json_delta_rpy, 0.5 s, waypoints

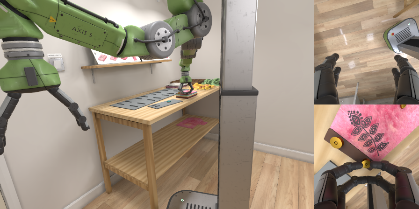R 176 -604 38, -4 10 -99, -95 -32 0, 13, tips 18 -15 131, 18 15 131, -18 5 129, -18 -5 129. L 291 510 194, 0 0 -100, -56 -83 0, 126, tips 18 74 147, 18 -74 147, -18 -74 147, -18 74 147. Base. Camera -43 743 324, 32 -91 -25, -95 -31 -7

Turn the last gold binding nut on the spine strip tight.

{"right": {"position": {"x": 2.5, "y": -0.2, "z": -0.6}, "rotation": {"roll": 0.0, "pitch": 0.1, "yaw": -8.3}, "grip": 0.00, "thumb": {"thumb_x": 0.8, "thumb_y": 18.8, "thumb_z": -13.6}, "index": {"index_x": -2.0, "index_y": -28.1, "index_z": -21.1}, "middle": {"middle_x": 0.0, "middle_y": -24.0, "middle_z": -19.2}, "ring": {"ring_x": 0.0, "ring_y": 23.9, "ring_z": -19.1}}, "left": {"position": {"x": -0.1, "y": 0.2, "z": 0.0}}, "base": {"forward": -0.1, "left": -0.1, "turn_left": 0.0}}
